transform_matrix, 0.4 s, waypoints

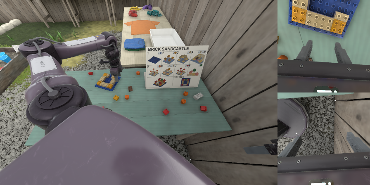R 403 -280 223, 0 0 -100, 70 -71 0, 110. L 403 495 60, 0 0 -100, 86 52 0, 54. Base. Head 39 55. Camera 110 47 597, 44 36 -83, 63 -78 0
right matrix: 0.711 0.704 -0.002 0.403 0.704 -0.711 0.002 -0.280 0.000 -0.002 -1.000 0.223; gripper: 0.110
left matrix: -0.518 0.856 -0.001 0.403 0.856 0.518 0.003 0.495 0.003 0.001 -1.000 0.060; gripper: 0.054
base: 0.000 0.000 0.000
head: 0.684 0.967

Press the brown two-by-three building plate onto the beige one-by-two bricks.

right matrix: 0.711 0.704 -0.002 0.403 0.704 -0.711 0.002 -0.280 0.000 -0.003 -1.000 0.222
left matrix: -0.734 0.680 0.004 0.409 0.680 0.734 0.001 0.386 -0.002 0.004 -1.000 0.049
head: 0.682 0.967
